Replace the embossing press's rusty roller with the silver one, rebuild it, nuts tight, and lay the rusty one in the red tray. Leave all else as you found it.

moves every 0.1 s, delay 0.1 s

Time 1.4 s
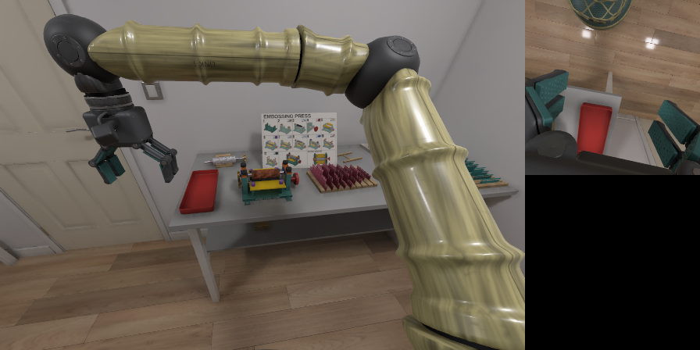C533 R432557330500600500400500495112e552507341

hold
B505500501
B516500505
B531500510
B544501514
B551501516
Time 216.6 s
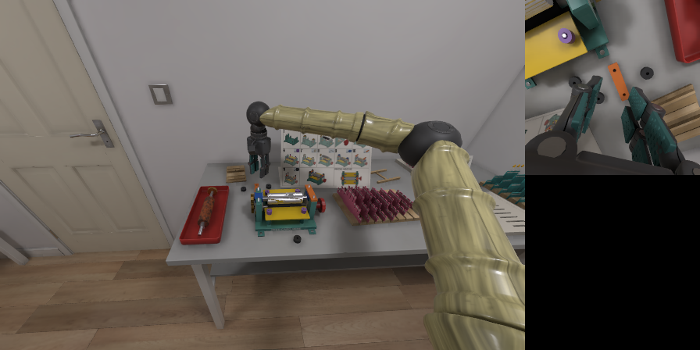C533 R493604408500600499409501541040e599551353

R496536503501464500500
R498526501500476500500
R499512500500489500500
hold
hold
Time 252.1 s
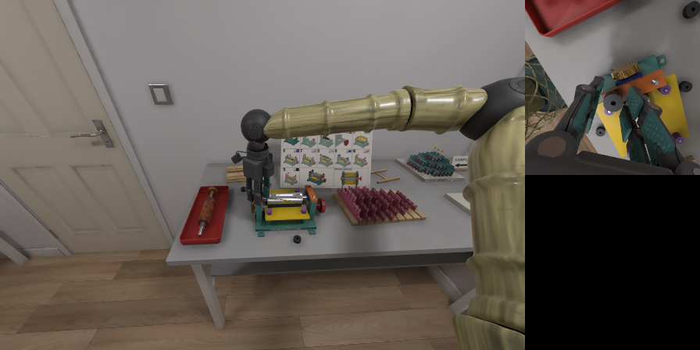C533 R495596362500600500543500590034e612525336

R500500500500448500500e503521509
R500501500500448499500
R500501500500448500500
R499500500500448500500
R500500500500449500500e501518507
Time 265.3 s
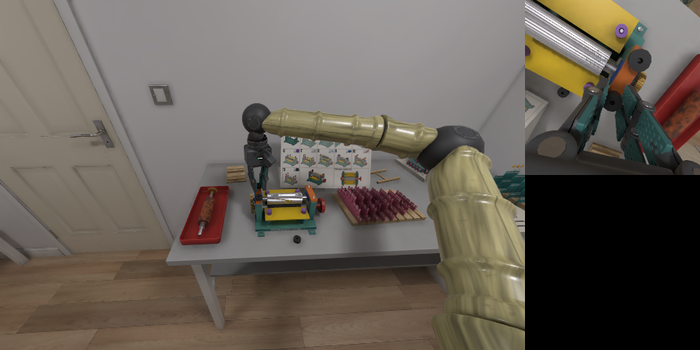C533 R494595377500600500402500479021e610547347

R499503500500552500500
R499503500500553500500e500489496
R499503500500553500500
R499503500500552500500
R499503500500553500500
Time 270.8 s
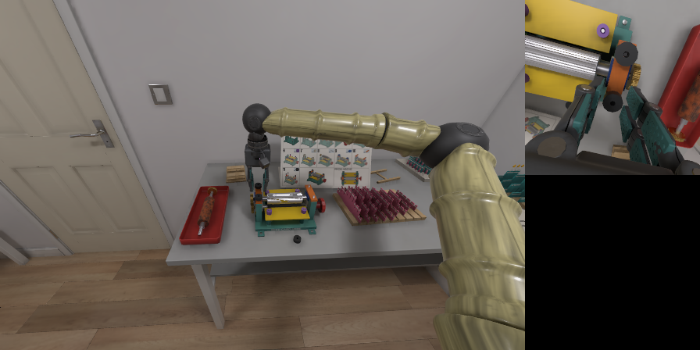C533 R494595377500600500401500488034e611545346

R500501500500450500500
R500500499500450499500e499512504
R499499499500466500466
R499500500500506500500
R500500500500539500500
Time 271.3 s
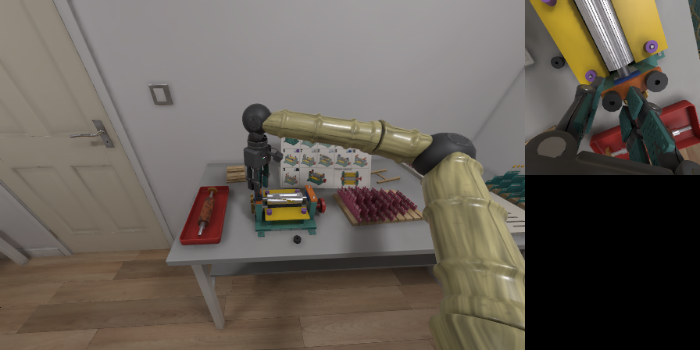C533 R494596376500600499435500424026e610552348

R500499500500551500500e500487496
R500499500500553500500
R500499500500552500500e498488497
R499499500500552499500
R499499500500552500500
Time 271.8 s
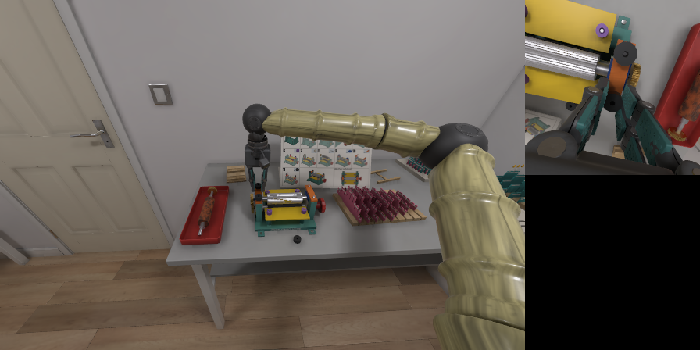C533 R494596377500600500402500519021e610544346

R499499500500552500500
R499499500500552500500e499488496
R499499500500552500500
R499499500500553500500
R499499500500552500500
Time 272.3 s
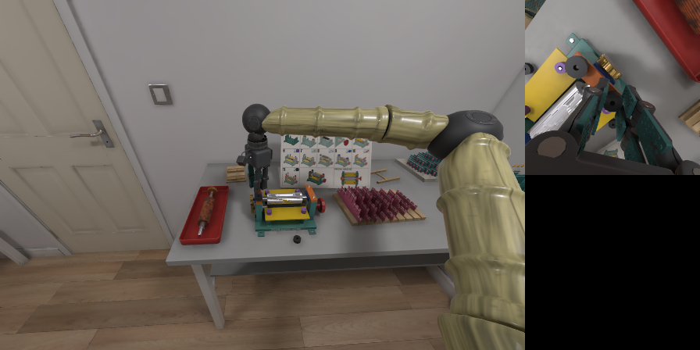C533 R494596377500600500463500593021e610536343

R499499500500552500500
R499499500500552500500e497486495
R499499500500552500500
R499499500500552500500
R499499500500552500500
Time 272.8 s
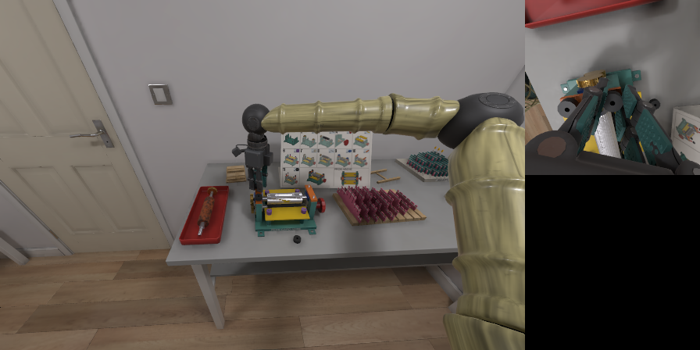C533 R494596377500600500549500587021e609529340

R499499500500553500500
R499499500500552500500e495483493
R499499500500552500500
R499499500500552500500
R499499500500551500500
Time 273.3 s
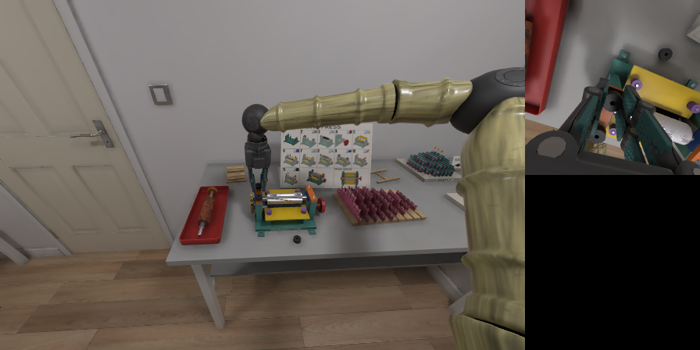C533 R494596377501600500600499506021e606518336

R499499500500553500500e492480490
R499499500500554500500
R499499500500554500500
R499499499501555500500
R499499499501547500500
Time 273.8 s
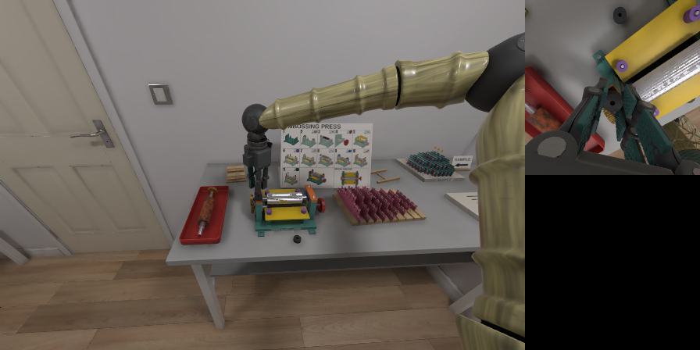C533 R494596377500600500557499418021e600506330

R499499500500526500500e494490495
R499499500500508500500
hold
hold
R499499499500499500513
R499499499500494500500
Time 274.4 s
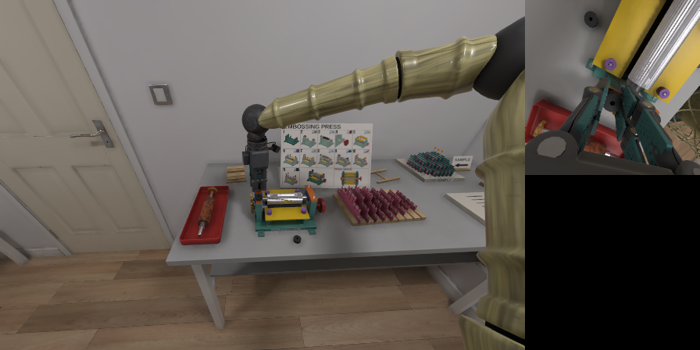C533 R495596377501600500526500403021e597501327

R499499499500475500500
R500500500500456500500
R500501501500447500500
R500500501500445500500
R500500499500447500500e512525512
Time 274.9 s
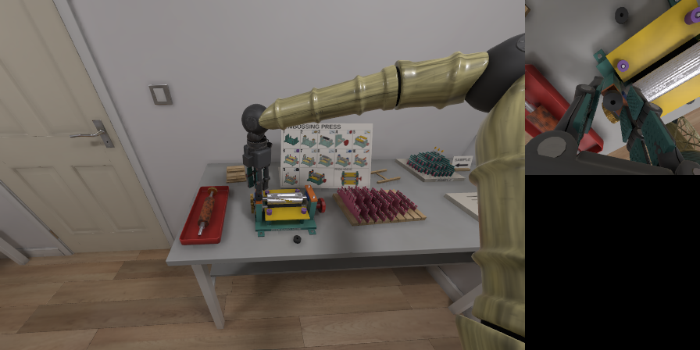C533 R494596377500600500574500433034e601508331

R500500499500447500500
R500501501500448500500
R500500500500449500500
R500500499500448500500e507521509
R500500500500449500500
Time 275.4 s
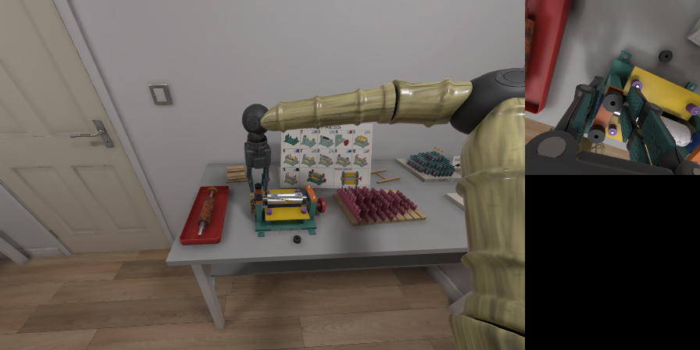C533 R494596377500600500596500527034e606520336

R500501501500449500500
R499500500500448500500
R499500499500448500500e504519507
R500500499500448500500
R500500500500449499500
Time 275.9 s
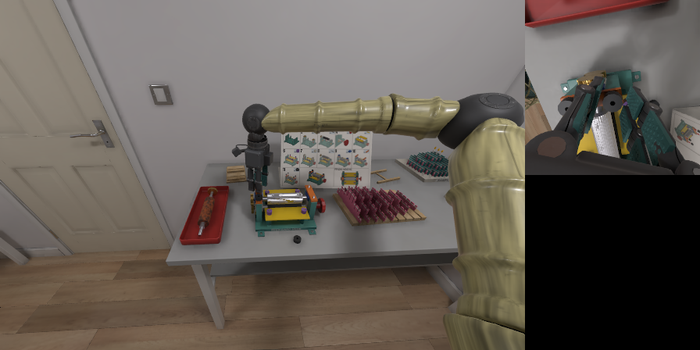C533 R494596377500600500529500596034e609530341

R500500500500449500500e502518507
R500500500500448500500
R500501501500449500500
R499500499500449500500
R499499499500448500500e501515505
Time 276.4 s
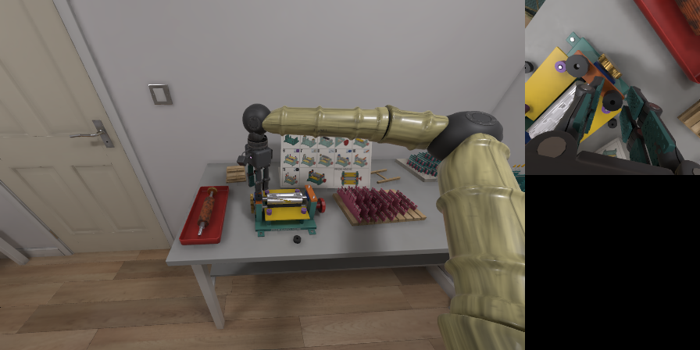C533 R494596377500600500436500577034e610539344

R500500500500448499500
R500501501500448500500
R499500500500448500500e500516505
R500499499500448500500
R500501500500449500500
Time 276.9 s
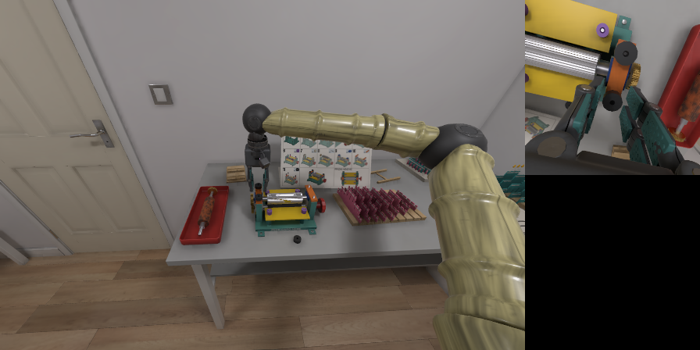C533 R494595377500600500401500488034e611547347

R500500500500448500500
R499500499500453500466
R500500499501488500500e500504501
R500500500501528500500
R500500500500548500500
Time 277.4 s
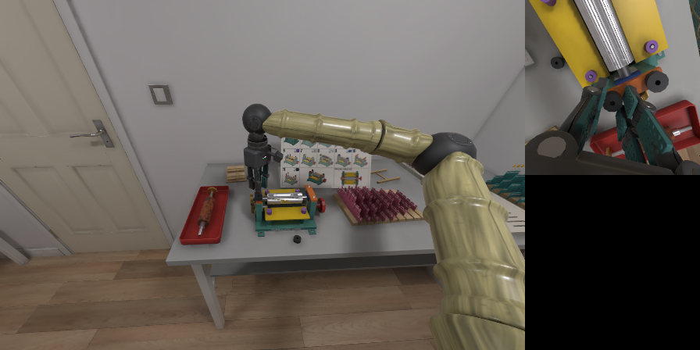C533 R494596376500600500434500425021e611552348

R499499500500552500500
R499499500500553500500e499488497
R499499500500552500500
R500499500500552500500
R500499500500552500500
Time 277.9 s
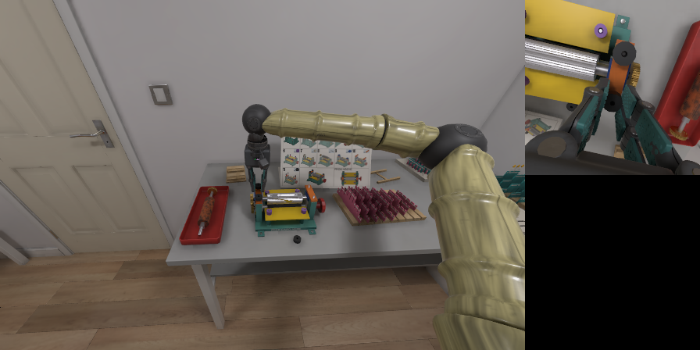C533 R494596377500600500402500521020e610543345

R500499500500552500500e499488496
R499499500500552500500
R499499500500552501500
R499499500500552501500
R500499500500552501500e500486494
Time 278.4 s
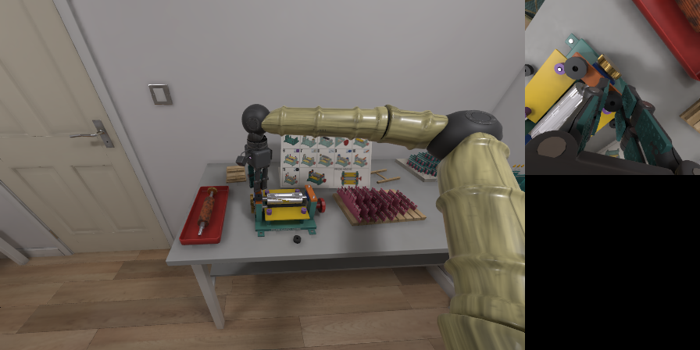C533 R494596377501600500456500590020e610537343

R500499500500552501500
R499499500500552501500
R499499500500552500500
R499499500500552500500e497485494
R499499500500551500500
